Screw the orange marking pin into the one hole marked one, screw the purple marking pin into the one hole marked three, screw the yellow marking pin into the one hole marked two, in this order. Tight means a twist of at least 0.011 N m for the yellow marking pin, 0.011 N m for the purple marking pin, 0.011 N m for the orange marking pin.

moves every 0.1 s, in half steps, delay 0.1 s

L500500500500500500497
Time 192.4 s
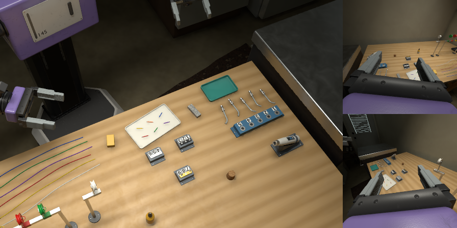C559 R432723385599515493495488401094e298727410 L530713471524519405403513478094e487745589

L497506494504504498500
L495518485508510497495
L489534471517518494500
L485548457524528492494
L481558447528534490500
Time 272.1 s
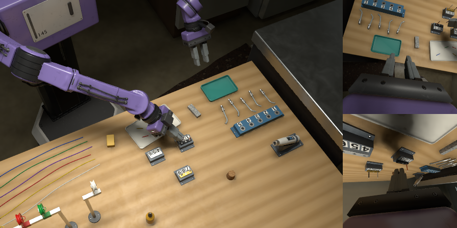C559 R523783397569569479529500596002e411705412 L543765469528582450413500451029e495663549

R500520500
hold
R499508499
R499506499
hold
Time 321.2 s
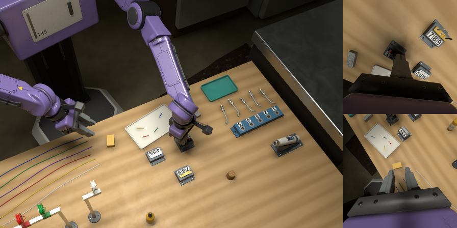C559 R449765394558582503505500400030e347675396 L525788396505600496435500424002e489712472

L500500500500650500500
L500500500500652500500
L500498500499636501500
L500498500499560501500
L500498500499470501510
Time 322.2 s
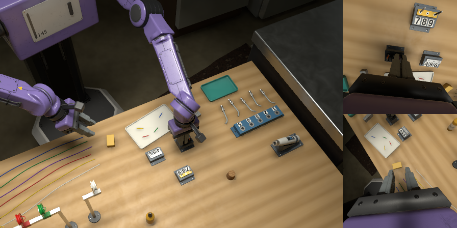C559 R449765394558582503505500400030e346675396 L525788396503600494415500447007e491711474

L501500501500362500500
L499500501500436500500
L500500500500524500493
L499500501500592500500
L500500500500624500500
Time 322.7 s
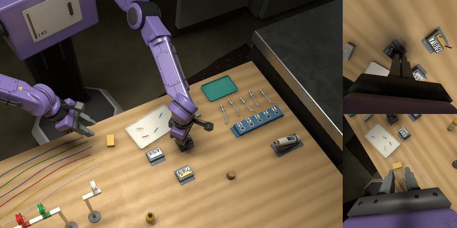C559 R449765393558582503505500400030e346675396 L525788396506600497451500413007e489712472

L500498500500636500500e509492508
L500500500500640500500
L500500500500640500500
L500500500500634500500
L500500500499598499500
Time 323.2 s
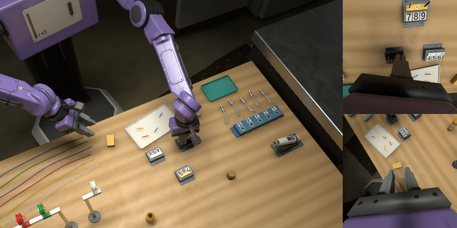C559 R449765394558582503505500400030e346675396 L525788396501600493401500487001e491712474

L500500500499558499500
hold
L500500500500508500500
hold
hold
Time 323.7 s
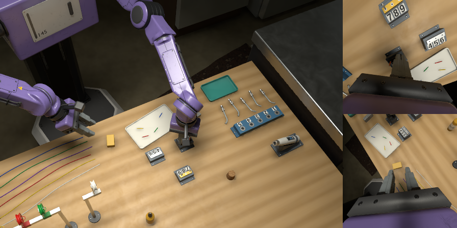C559 R449765394558582503505500400030e346675396 L525788396499600493402500521001e491713474

hold
L500500500500456500510
L500500500500414500507
L500498500500380500500
L500498500500366500500
L500500500500362500500
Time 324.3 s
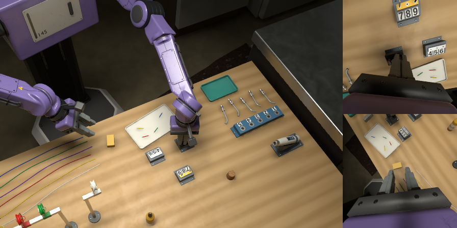C559 R449765394558582503505500400030e346675396 L525788396501600493401500486007e491712474

L499500501500360500500
L500500500500358500500
L501500501500372500500
L500500500500444500500
L499500501500528500493e501492501
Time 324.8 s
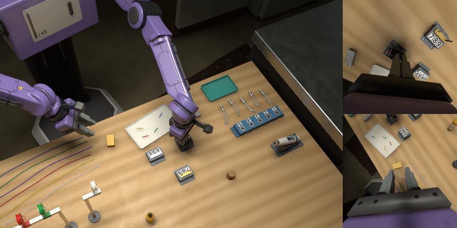C559 R449765394558582503505500400030e346675396 L525788396506600497453500412007e489712472

L500498500499594499500
L500498500499624499500
L500498500500636500500
L500498500500640500500
L500498500500640500500
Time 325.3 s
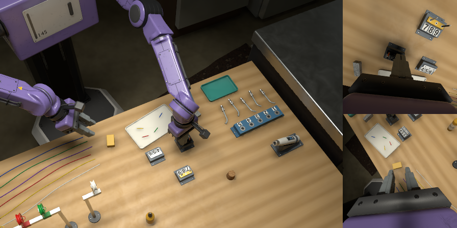C559 R449765394558582503505500400030e346675396 L525788396503600494413500450002e491711474

L500498500499634499500
L500498500499598499500
L500498500500558500500
hold
hold
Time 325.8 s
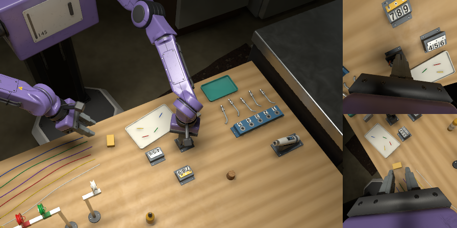C559 R449765394558582503505500400030e346675396 L525788396499600493401500517002e492714475

hold
hold
L500498500499500499510
L500498500499500499507
hold
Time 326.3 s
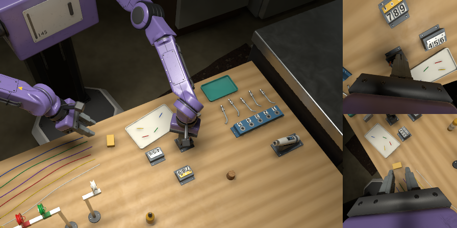C559 R449765394558582503505500400030e346675396 L525788396499600493402500521007e492714474

hold
L500500500500492500500
L500500500500454500500
L499500501500412500500e496482496
L499500501500376500500
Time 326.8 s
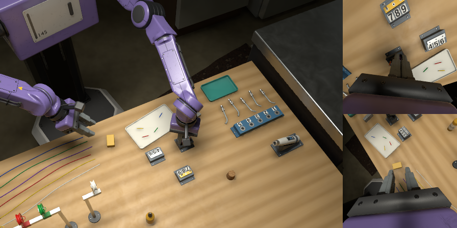C559 R449765394558582503505500400030e346675396 L525788396499600493401500515007e492713475

L500498500500360500500
L500500500499354501500
L500500500500360500500
L500500500500396500500
hold
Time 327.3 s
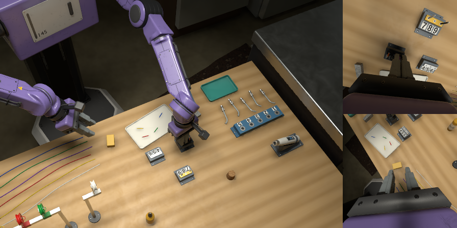C559 R449765394558582503505500400030e346675396 L525788396505600495427500432007e490711473

hold
hold
hold
L500500500500500500493
hold
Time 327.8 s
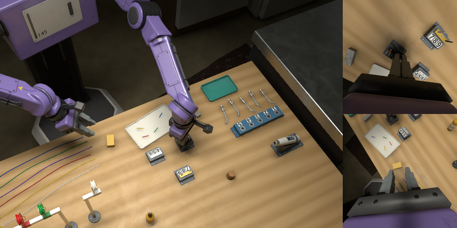C559 R449765394558582503505500400030e346675396 L525788396506600497447500415006e489712472

hold
hold
L500500500500506500500
L500500500500536500500
L500500500500572500500
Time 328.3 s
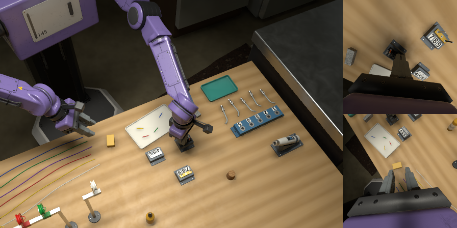C559 R449765394558582503505500400030e346675396 L525788396506600496445500416002e489712473

L500500500500602500500e510490509
L500500500500616500500
L500500500500622500500
L500500500500616500510
L500500500500586500507
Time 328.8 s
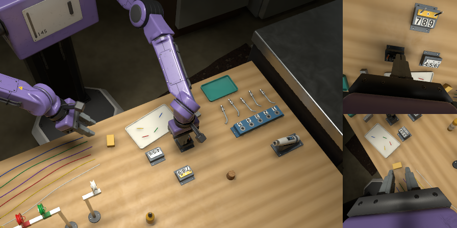C559 R449765394558582503505500400030e347674396 L525788396503600494407500463002e491711474

hold
hold
L501498501500500500500
L499500501500466500500
L499500501500428500500
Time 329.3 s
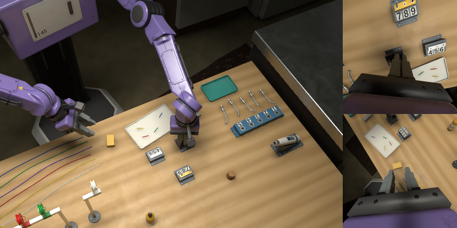C559 R449765394558582503505500400030e347674396 L525788396500600493400500499007e491713474

L500500500500398500500
L500498500500384500500
L500498500500378500500e483496492
L500500500499384499500
L500500500499414499500
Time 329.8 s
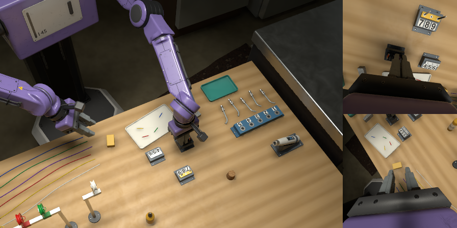C559 R449765394558582503505500400030e347674396 L525788396504600495419500441007e490711473

hold
L500498500500478500500
hold
hold
L500500500500500500493
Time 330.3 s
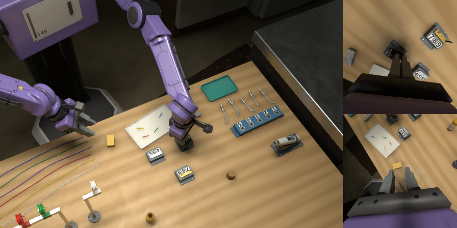C559 R449765394558582503505500400030e347675396 L525788396506600496447500415007e489711472

hold
hold
hold
L500500500500506500500
L500500500500534500500
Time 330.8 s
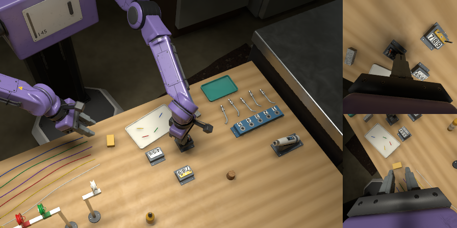C559 R449765394558582503505500400030e347675396 L525788396506600496447500415002e489711472

L500500500500564500500
L500500500500590500500
L499500501500602500500
L499500501500606500500
L500500500500602500500
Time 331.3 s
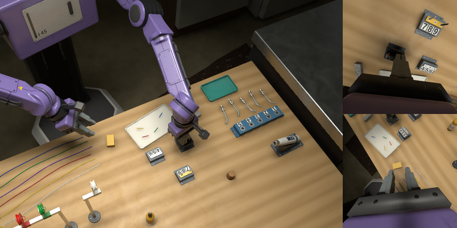C559 R449765394558582503505500400030e347675396 L525788396504600494418500443002e490711474

L500500500500576500500
hold
hold
hold
hold
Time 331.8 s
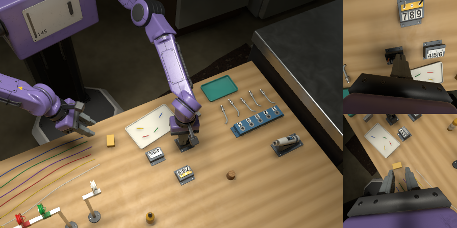C559 R449765394558582503505500400030e347675396 L525788396501600493401500487002e492712475

hold
R485500486 L500500500500500500510
R468500470 L500496500500500500507
R444500449 L499476501
R429498432 L493452502501496499500
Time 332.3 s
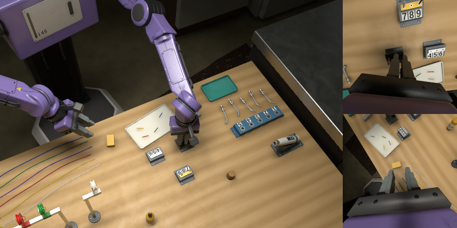C559 R447765392557582502505500400030e344676396 L525788396501600493401500488007e492712475

R419498423 L479444505501484493500e492428509
R416498423e408556505 L461448510499472486500e485406513
R425500431501500501500 L448464518499460480500
R438500443 L443476521498456479505
R456500459 L441486522498454479500
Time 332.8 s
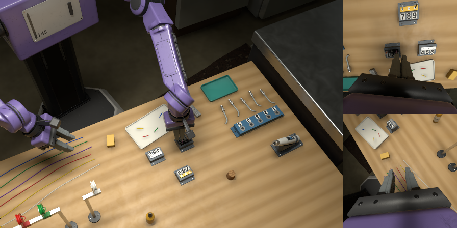C559 R433765378558582503505500400030e326687395 L521779397508599493403506476007e490698476

R471500473 L443490521496454478504
R484500485 L441492519493454478500
L440494521492454476504
R497500497 L440496521491454478500
L440496521489454476504e435464491
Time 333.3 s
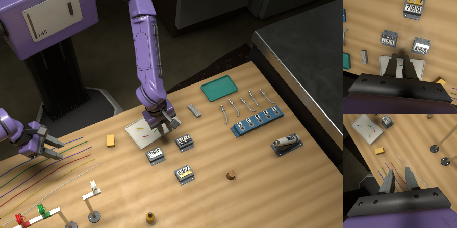C559 R426765372557582503505500400030e321691396 L509777401525597495417519447020e481685477

L441498519489454476500e444474492
L441498519486456477503e454482493
L443500518485456475500e460488493
L443500518483456477503e464492494
L443500518482458475500e467498491
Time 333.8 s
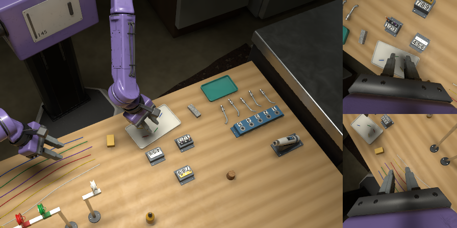C559 R426765372557582503505500400030e321691396 L497776405541591498441525423027e470679475

L446502518482460475500e476504491
L461502513487472482500e505512494
L478502507e540520498
Le564528504
Le575536507
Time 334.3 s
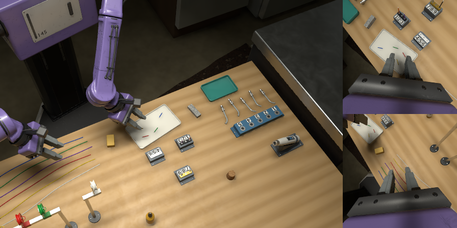C559 R426765372557582503505500400030e321691396 L487776408554584500464523409030e471681474

Le575542510
L497500503497496497503e563542506
L483502506491484489500e525530496
L468506511484474482503
L460510514479466478500
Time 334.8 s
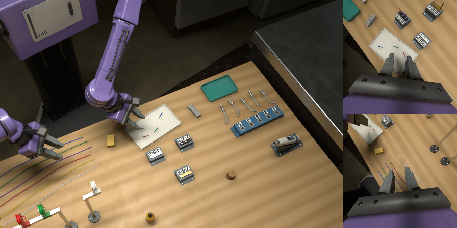C559 R426765372557582503505500400030e321691396 L487777408555583500467522408033e481687475

L458518516476464476500
L465528517475464474500
L477536517475466474496e462534470
L486538515476472478500e479542475
L492534512481478482500e492542482
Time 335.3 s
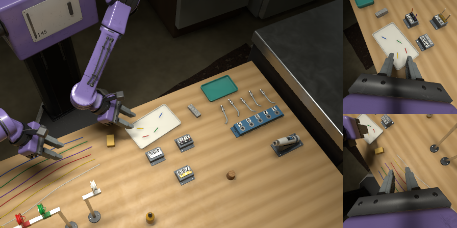C559 R426765372557582503505500400030e321691396 L480781411568573503493510401031e473690470

L496526507485484486500e498536487
L496516504490490491500e504528493
L497510503e508520497
Le510516498
hold
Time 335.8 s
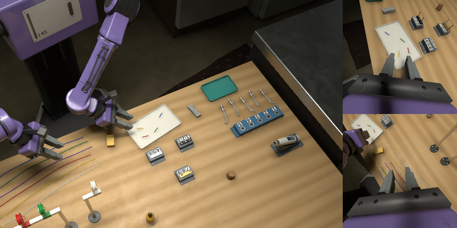C559 R426765372557582503505500400030e321691396 L479786412574567504504500400031e472697467

hold
hold
hold
L507506501500498500482
L517514502
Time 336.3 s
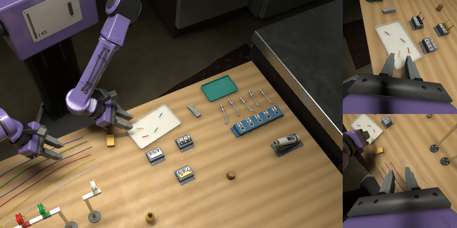C559 R426765372557582503505500400030e321691396 L479786413574567504505500400025e473698467

L536528503
L545536504500498500500
L543538504
L530532503
L518524501
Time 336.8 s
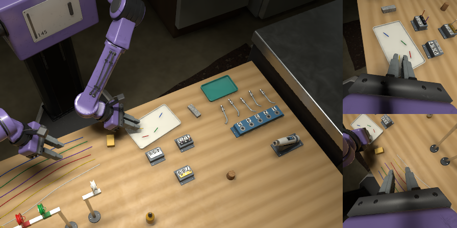C559 R426765372557582503505500400030e321691396 L485792413574567505506500400013e476702467

L510516501
L506512500
hold
L503504500
hold
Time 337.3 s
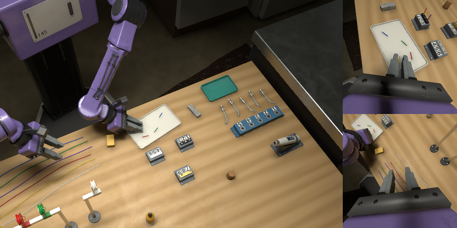C559 R426765372557582503505500400030e321691396 L487794413574567505506500400013e477704467

L501504501499500501487
hold
hold
hold
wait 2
L503492500504504501500
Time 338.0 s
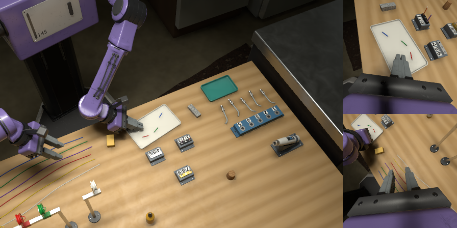C559 R426765372557582503505500400030e321691396 L487794413574567504506499400002e477704468

L506480500509510502500
L511460497516518504500
L514444497520526505500
L517436496523530505500
L517436496524530503500
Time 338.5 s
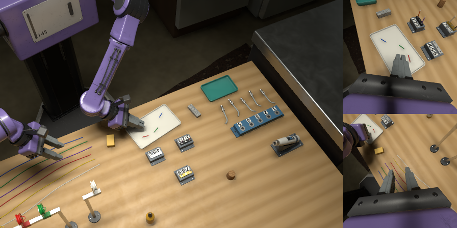C559 R426765372557582503505500400030e321691396 L489788413573568502496508400002e479700469

L515446495520526502500
L511458497520524502500
L507474495538546503500
L503486497561574502500
L500492497581598501500
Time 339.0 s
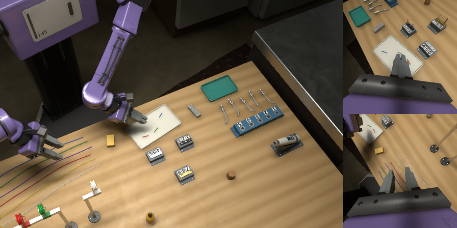C559 R426765372557582503505500400030e321691396 L491779412572570498473526407002e481692473

L500496497589608498500
L498496496590614496500
L497496497590616493500
L498496496590618491500
L497496497589618486500e491468513
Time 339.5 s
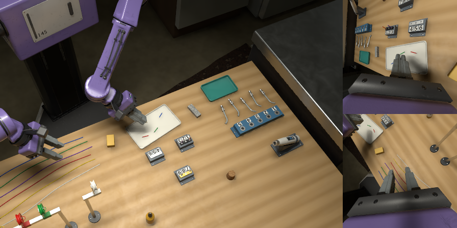C559 R426765372557582503505500400030e321691396 L491779411568573488427565477002e481686476

L497496497588620484500
L497496497587620482500
L497496497585620478500
L498498496584620477500
L498496496581622474500
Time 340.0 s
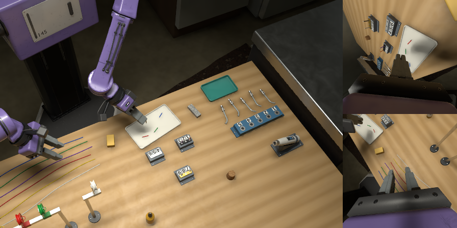C559 R426765372557582503505500400030e321691396 L490778410563575479456557569002e480680479

L500496497579622470500
L497496497576622467500
L501496499572618466500
L517498496553594475500
L539498493530568485500
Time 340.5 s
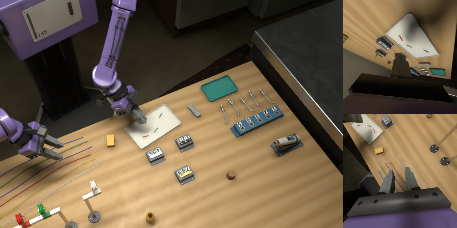C559 R426765372557582503505500400030e321691396 L490777410557576469536511593002e478675482

L570500489513550495500
L591500486504546498500e558500543
L606502486500548500500
L611500485497550497500
L613500484497550497500
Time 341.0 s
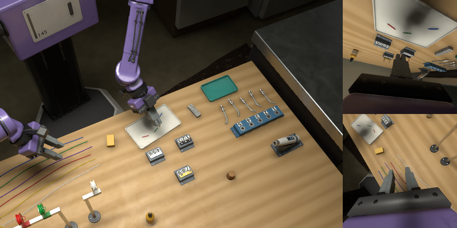C559 R426765372557582503505500400030e320691396 L505777407546577457568501574002e487675488

L612502481496548496500
L598508479496542496500
L580512475496534496500
L554512474496522496500
L530512476497512497500
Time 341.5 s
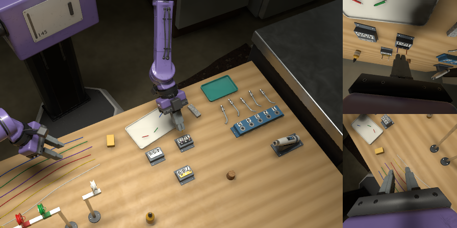C559 R426765372557582503505500400030e320691396 L526779402533575442587500549002e499681495

L515508484
L507506490
hold
hold
hold
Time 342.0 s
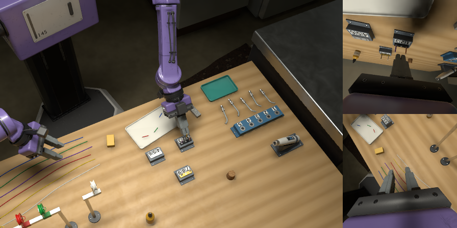C559 R426765372557582503505500400030e321691396 L528780400532574441588500548002e500683494

hold
L500500500500502500500
hold
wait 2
L499512501
L499522501
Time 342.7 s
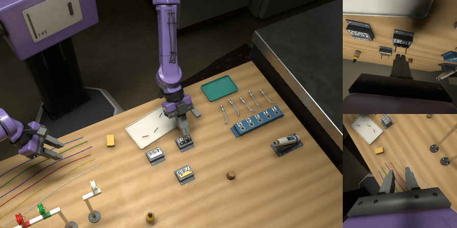C559 R426765372557582503505500400030e321691396 L528780400531574441588500547002e500683494

L500530500
L503530500
L501526501
L500518500
L499512501
